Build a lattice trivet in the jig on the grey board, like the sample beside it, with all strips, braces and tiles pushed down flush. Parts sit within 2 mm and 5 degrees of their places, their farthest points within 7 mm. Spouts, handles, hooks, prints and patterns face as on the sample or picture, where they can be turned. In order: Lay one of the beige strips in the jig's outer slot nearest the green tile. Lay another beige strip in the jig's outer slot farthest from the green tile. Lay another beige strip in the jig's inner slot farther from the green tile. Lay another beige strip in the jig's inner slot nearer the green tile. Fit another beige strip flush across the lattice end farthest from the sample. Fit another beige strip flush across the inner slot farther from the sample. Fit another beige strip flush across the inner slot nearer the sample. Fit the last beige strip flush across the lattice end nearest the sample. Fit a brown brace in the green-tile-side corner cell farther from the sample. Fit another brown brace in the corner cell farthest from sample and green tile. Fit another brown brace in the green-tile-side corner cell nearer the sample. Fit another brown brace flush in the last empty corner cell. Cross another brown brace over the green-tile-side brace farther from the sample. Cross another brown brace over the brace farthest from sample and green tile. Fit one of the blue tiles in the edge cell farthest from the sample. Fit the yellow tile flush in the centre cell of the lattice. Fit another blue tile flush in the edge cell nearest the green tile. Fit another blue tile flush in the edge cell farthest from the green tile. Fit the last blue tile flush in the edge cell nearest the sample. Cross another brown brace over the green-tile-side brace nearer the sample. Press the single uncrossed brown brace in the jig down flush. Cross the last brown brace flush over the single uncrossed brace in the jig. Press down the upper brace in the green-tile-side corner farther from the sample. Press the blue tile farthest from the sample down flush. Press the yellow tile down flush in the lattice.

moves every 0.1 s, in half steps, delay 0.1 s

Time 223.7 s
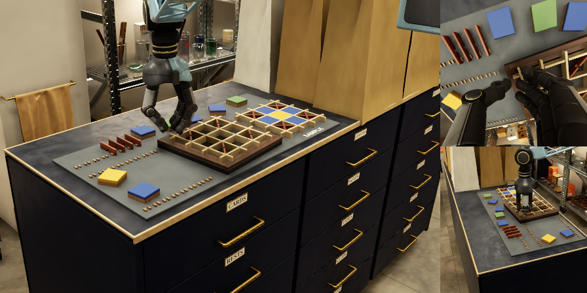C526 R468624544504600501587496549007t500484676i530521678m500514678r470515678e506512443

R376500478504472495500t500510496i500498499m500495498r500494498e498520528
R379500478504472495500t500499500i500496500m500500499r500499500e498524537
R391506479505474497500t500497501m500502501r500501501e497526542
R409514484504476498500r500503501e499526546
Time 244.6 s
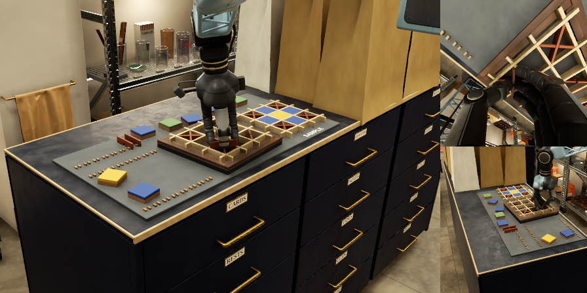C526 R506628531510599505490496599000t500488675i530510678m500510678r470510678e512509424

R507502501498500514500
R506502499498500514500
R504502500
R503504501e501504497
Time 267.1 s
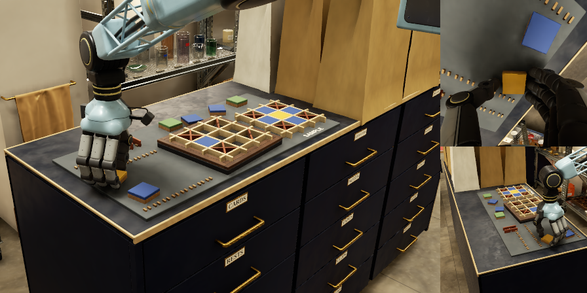C526 R443636501500600497471497404055t500460676i530538678m500538678r470538678e512515426

Ri500495500m500495500r500496500
Rt500505500i500496500m500494500r500496500
Rt500505500i500496500m500494500r500496500
Rt500501500m500499500
Ri500501500m500498499r500501500
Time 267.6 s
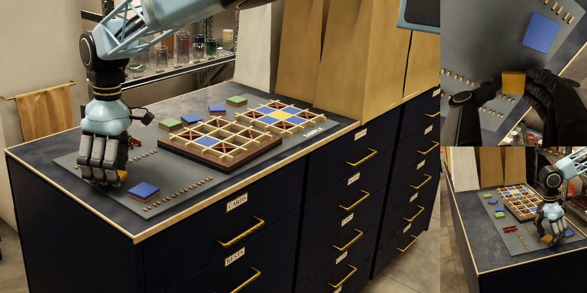C526 R443636501499600497471497404046t500464676i530531678m500533679r470531678e512515426

Rt500510497i500497499m500494498r500498499
Rt500518494i500493498m500490497r500493498
Rt500524493i500489498m500487497r500489498
Ri500489498
Rt500521494m500486497r500490498
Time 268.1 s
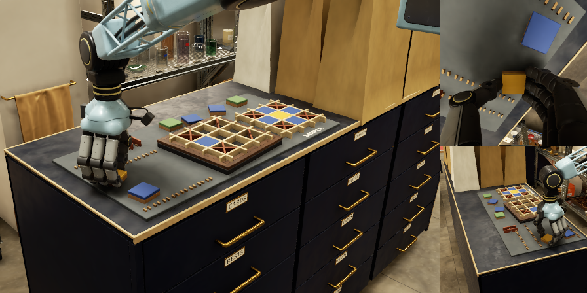C526 R443636501500600497471497404043t500467675i530531678m500533678r470531677e512515426

R501492502i500489497
R503476501
R510458506
R522444518500502500500e500464487
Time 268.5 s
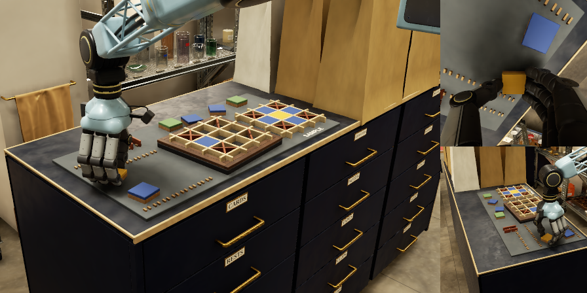C526 R443633501499600497471497404043t500467675i530531678m500533678r470531678e512511425

R544448538500506500500e498468492
R568464559500512500500e497476499
R588484572500516500500e494482510
R594494578500518500500e490490521
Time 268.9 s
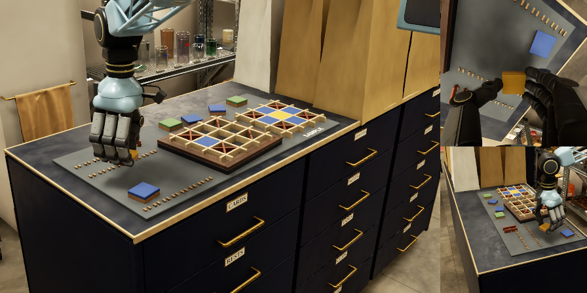C526 R451625508499600497467497406043t500467675i530531678m500533678r470531678e512507423

R594498580500518500500e490496525
R596500579499518498500e488496533
R595502577499518498500e488502538
R596502579501518497500e487504540
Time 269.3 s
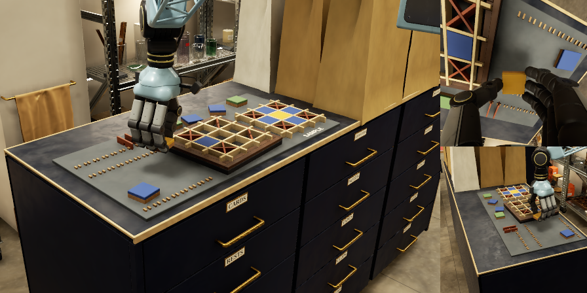C526 R473624525498600497454496411043t500467675i530531678m500533678r470531678e509505430

R594500578502518499500e487506545
R595500577500516500500e485504555
R589500574500516500500e487508554
R581502567501514497500e489510553
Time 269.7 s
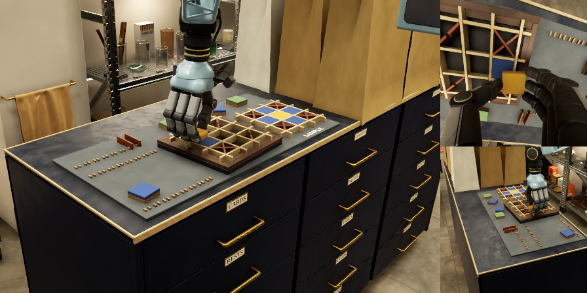C526 R493624541497600497444496417043t500467675i530531678m500533678r470531678e506506441

R562506551501512497500e491510545
R540512534502508499500e495512534
R522516518e498514519
Re500508504
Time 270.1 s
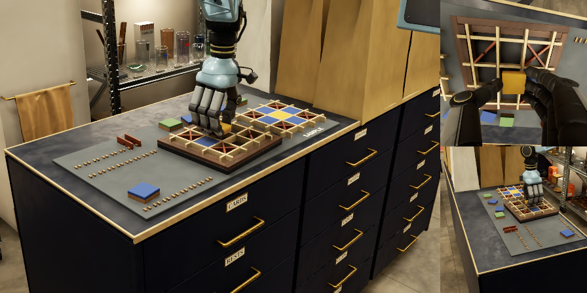C526 R504626550498600497438496422043t500467675i530531678m500533678r470531678e505508448

hold
hold
hold
R501500502497502499500
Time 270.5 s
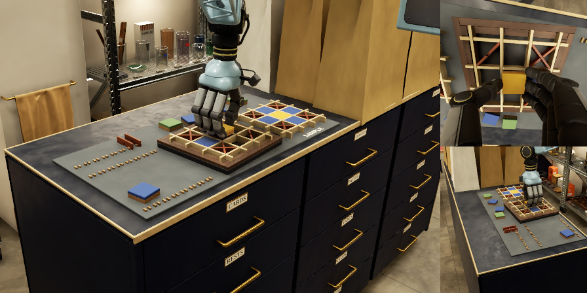C526 R504627551498600498438497422043t500467675i530531678m500533678r470531678e505508447

R501502502
R499504503497504499500
R499506498497502499500
R499506498
